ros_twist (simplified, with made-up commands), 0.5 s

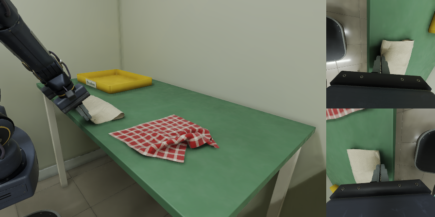R 361 -112 24, 47 1 -88, -88 -1 -47, 2. L 360 77 24, 47 0 -88, 88 1 47, 2. Base. Camera 103 -838 340, 63 69 -36, 75 -66 3

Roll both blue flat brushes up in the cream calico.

right_twist: {linear: {x: 0.000, y: -0.001, z: 0.000}, angular: {x: 0.00, y: 0.00, z: 0.00}}
right_gripper: {position: 0.014}
left_twist: {linear: {x: -0.001, y: 0.001, z: -0.002}, angular: {x: 0.01, y: -0.01, z: 0.00}}
left_gripper: {position: 0.014}
cmd_vel: {linear: {x: 0.000, y: 0.000}, angular: {z: 0.000}}
